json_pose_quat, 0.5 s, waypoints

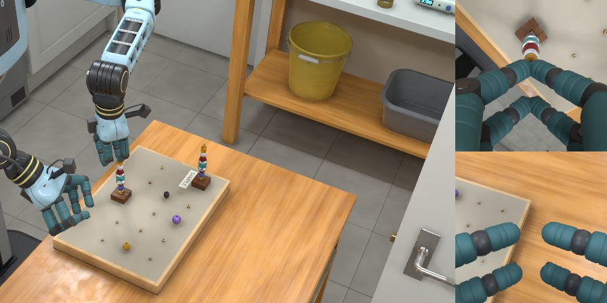R 526 -240 1102, 67 24 -70, 34 -94 0, 14, tips 19 -15 109, 19 15 109, -19 15 109, -19 -15 109. L 442 -24 1048, 0 0 -100, 78 -62 0, 0, tips 19 5 129, 19 -6 130, -19 -5 130, -19 4 130. Base. Camera 1072 -954 2086, -27 70 -67, 90 42 8
{"right": {"position": [0.526, -0.240, 1.102], "rotation": [0.066, -0.909, -0.159, -0.379], "gripper": 0.014, "thumb": [0.019, -0.015, 0.109], "index": [0.019, 0.015, 0.109], "middle": [-0.019, 0.015, 0.109], "ring": [-0.019, -0.015, 0.109]}, "left": {"position": [0.442, -0.024, 1.048], "rotation": [0.001, -0.901, -0.435, 0.001], "gripper": 0.000, "thumb": [0.019, 0.005, 0.129], "index": [0.019, -0.006, 0.130], "middle": [-0.019, -0.005, 0.130], "ring": [-0.019, 0.004, 0.130]}, "base": [0.000, 0.000, 0.000]}

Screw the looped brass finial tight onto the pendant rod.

{"right": {"rotation": [0.068, -0.911, -0.160, -0.375], "ring": [-0.019, -0.014, 0.109]}, "left": {"position": [0.437, -0.004, 1.048], "rotation": [-0.002, -0.988, 0.152, 0.002], "thumb": [0.019, -0.018, 0.113], "index": [0.019, 0.030, 0.101], "middle": [-0.019, 0.030, 0.102], "ring": [-0.019, -0.032, 0.100]}}
